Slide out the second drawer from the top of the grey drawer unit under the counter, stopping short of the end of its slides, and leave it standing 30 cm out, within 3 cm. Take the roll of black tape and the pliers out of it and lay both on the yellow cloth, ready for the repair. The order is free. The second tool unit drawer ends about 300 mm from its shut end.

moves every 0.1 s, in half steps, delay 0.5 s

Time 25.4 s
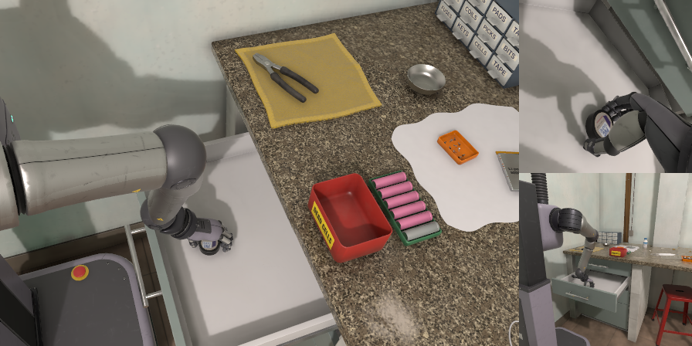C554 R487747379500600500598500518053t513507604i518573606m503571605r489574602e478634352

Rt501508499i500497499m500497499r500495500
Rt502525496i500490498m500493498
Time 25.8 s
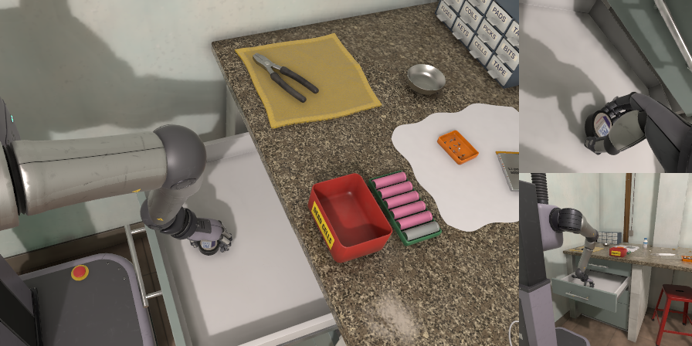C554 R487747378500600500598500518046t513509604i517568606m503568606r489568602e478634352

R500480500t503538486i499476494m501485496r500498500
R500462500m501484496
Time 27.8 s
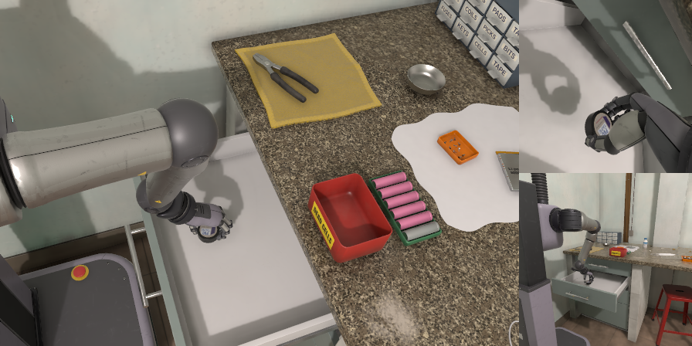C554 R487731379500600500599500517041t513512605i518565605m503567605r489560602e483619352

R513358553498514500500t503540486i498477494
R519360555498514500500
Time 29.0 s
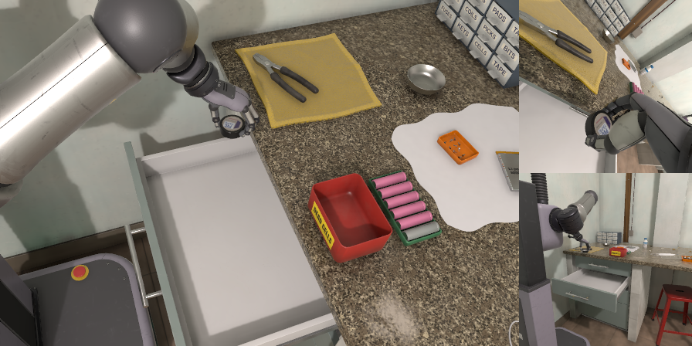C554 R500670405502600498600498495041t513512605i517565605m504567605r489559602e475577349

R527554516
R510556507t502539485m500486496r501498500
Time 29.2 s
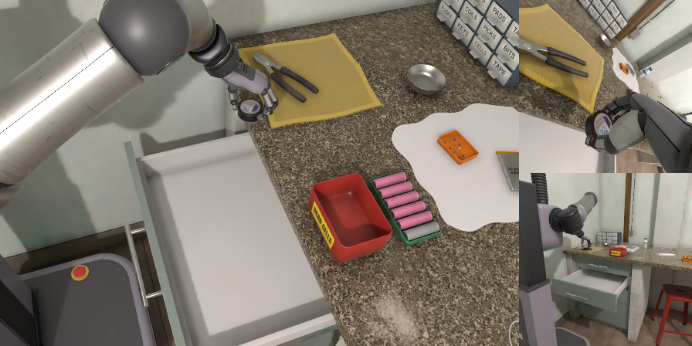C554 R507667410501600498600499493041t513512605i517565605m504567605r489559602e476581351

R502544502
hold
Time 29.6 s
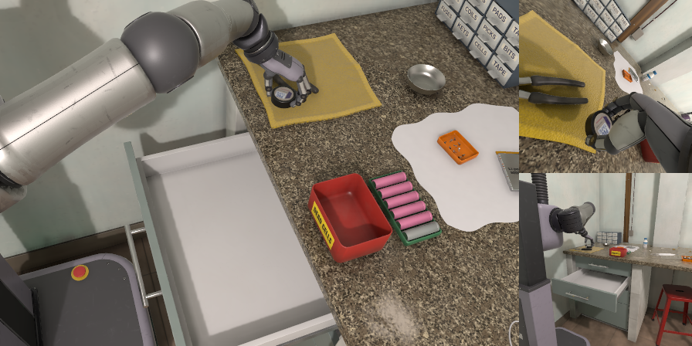C554 R524669421500600499599500488041t513512605i517565605m504567605r489559602e477594358

hold
hold
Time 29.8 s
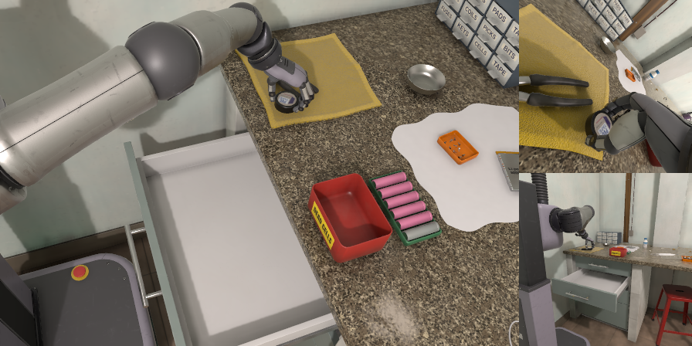C554 R525674422500600500599500488041t513512605i517565605m503567605r489559602e477598360

Rt500530491i500482496m501489497r501499500
Rt500511498i500494499m500496499r500499500
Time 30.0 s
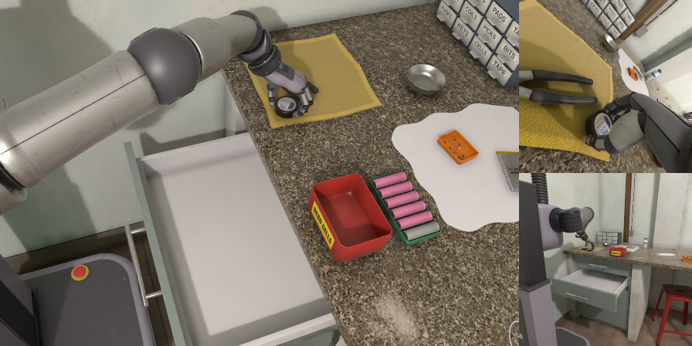C554 R526677422500600500599500488041t513513604i517565605m503567605r489560602e477600360

Rt500499500i500501500m500501500r500501500
Rt500498500i499502500m500502500r500502500
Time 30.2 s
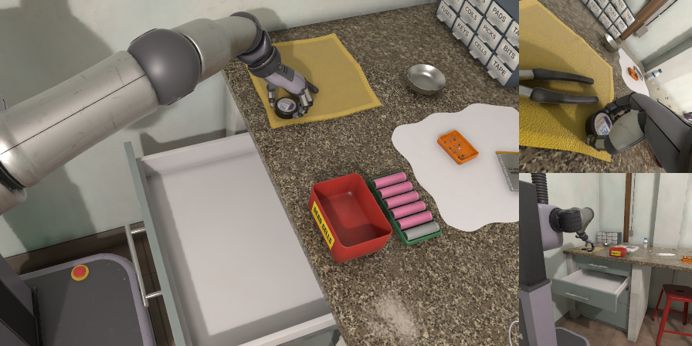C554 R526677422500600500599500488041t513513604i517565605m503567605r489560602e477601361

Rt500498500i499503500m500503500r500504500
Rt500497500i500504500m500504500r500505500
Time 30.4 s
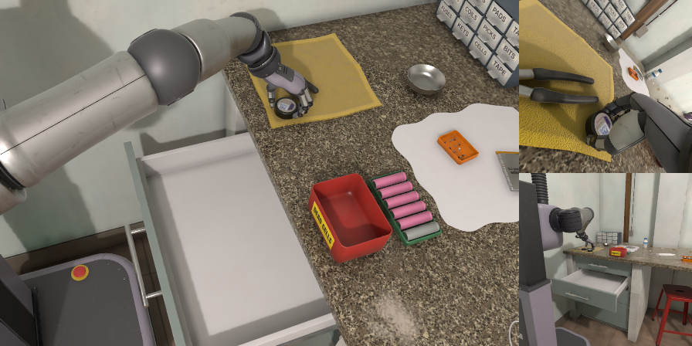C554 R526677422500600500599500488041t513513604i517565605m503567605r489560602e477601361

Rt500491500i500508500m500508500r500512500
Rt500494500i501505500m500504500
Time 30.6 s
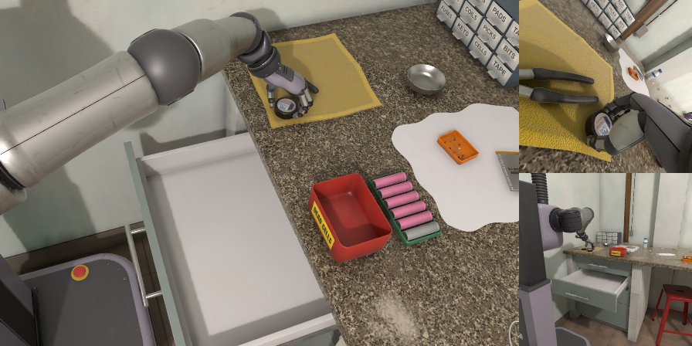C554 R526677422500600500599500488043t513512604i517566605m503567605r489560602e477601361

Rt499498500i501502500m500501500
hold
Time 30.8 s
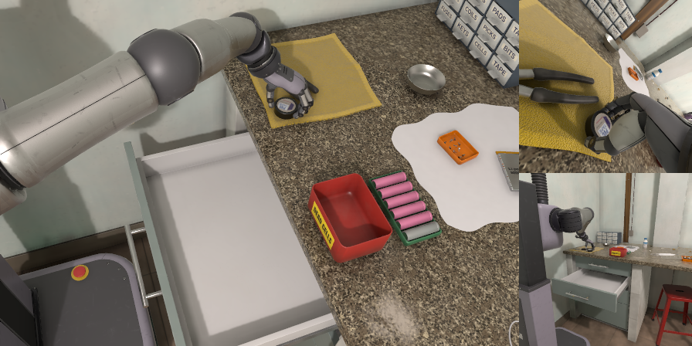C554 R526677422500600500599500488046t513510604i517568605m503569605r489561603e477601361

R500494500t500498500i500503500m500502500r500504500
R500470500i500503500
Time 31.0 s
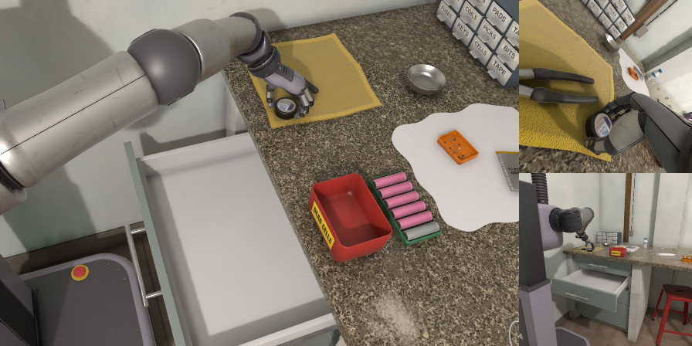C554 R526677422500600500599500488050t513508604i517570605m503571605r489565603e477601361

R498442498t500496500i500504500m500504500r500504500
R488414491t500494500i500506500m501506500r500506500
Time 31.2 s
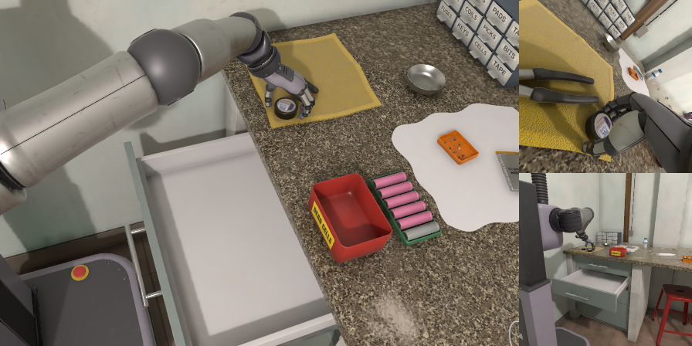C554 R526677422500600500599500488059t513503604i517574605m503575605r489573603e477601361

R477396483t500496500i500504500m501504500r500504500
R462392468t500492499i500508499m500509500r500509499
R450398455t500496500i500504500m500505500r501504499
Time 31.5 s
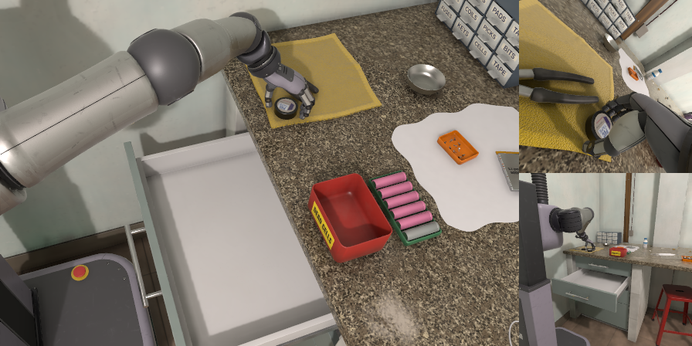C554 R526677422500600500599500488058t513504604i518575606m503574605r489575603e477601361

R448418455t500493499i500507499m500507500r501507500
R456440463
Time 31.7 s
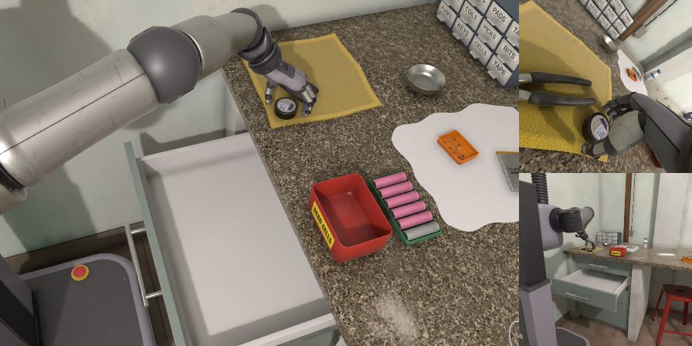C554 R526674422500600500599500488063t513502604i518577606m503577605r489577603e477598360

R471464478
hold
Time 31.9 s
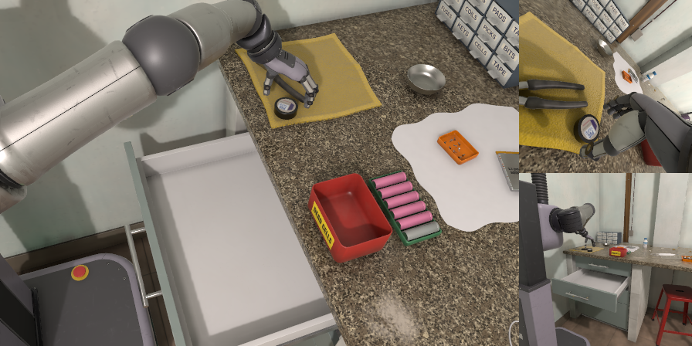C554 R525666421501600500599499488071t513498604i518581606m504580605r489581603e477592358

hold
hold
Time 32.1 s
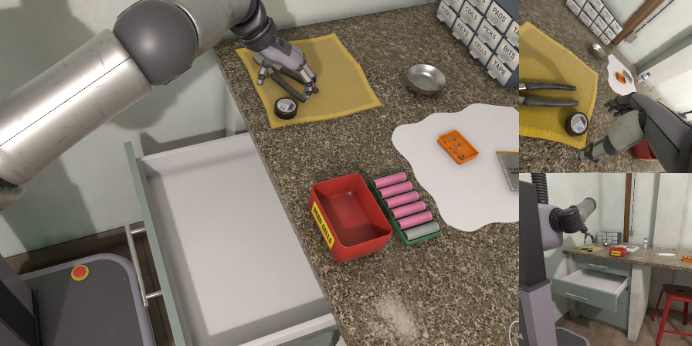C554 R521657418501600500599499488079t513494604i518586605m503585606r489585602e477584353

hold
hold
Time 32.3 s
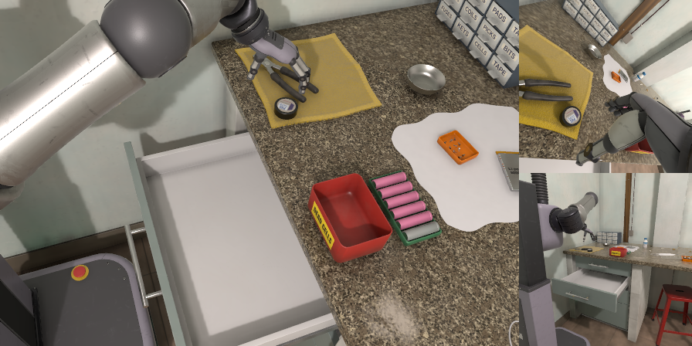C554 R517652414501600500599499488081t513490604i518588605m503588606r490589602e476578349

hold
hold
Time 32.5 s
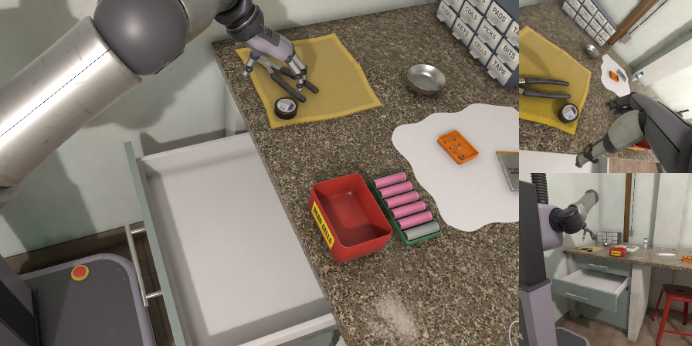C554 R516650413501600500599499488081t513490603i518588605m504589606r490590602e475576348

hold
hold
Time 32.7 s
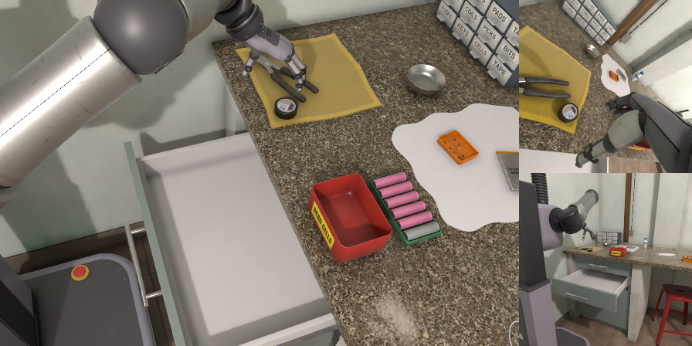C554 R516650413501600500599499488081t513490603i518588605m504589606r490590603e475576347

hold
hold
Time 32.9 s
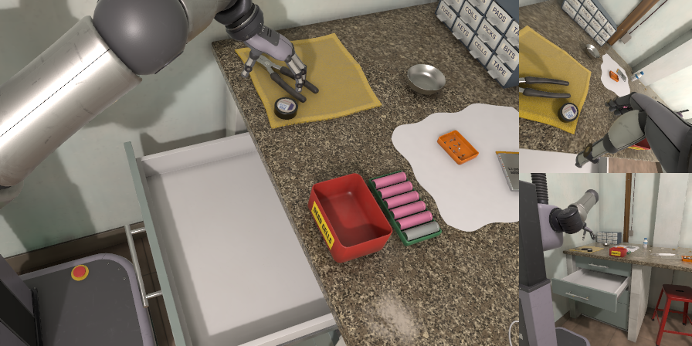C554 R516650413500600500599500488081t513490603i518588605m504589606r490590603e475576347

hold
hold
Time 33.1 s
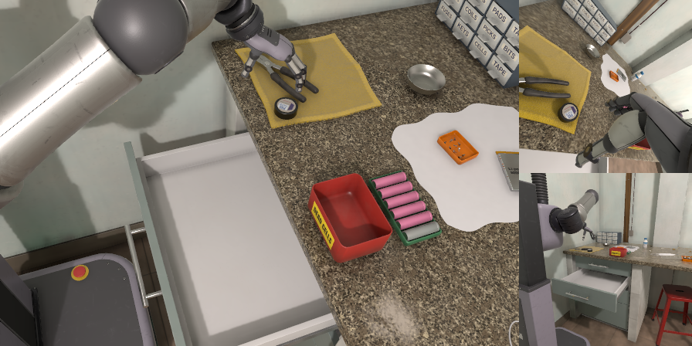C554 R516650413500600500599500488081t513490603i518588605m504589606r490590603e475576347

hold
hold
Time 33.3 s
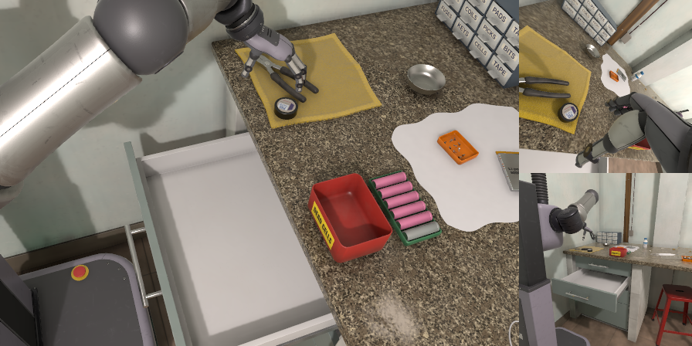C554 R516650413500600500599500488081t513490603i518588605m504589606r490590603e475576347

done
